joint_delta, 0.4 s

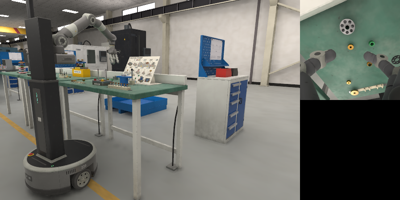R joints 4 49 15 68 -34 76 111, 743 52 1041, 0 0 -100, -52 -85 0, 58, tips 0 -42 165, 30 125 157, 0 40 167, -30 121 160. Torso joints 840. Base. Camera -912 -1541 1065, 82 53 -20, 54 -84 0

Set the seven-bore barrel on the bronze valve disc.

R484600483432509459509514t500493510i500500500m500507510r500504496 B500500500
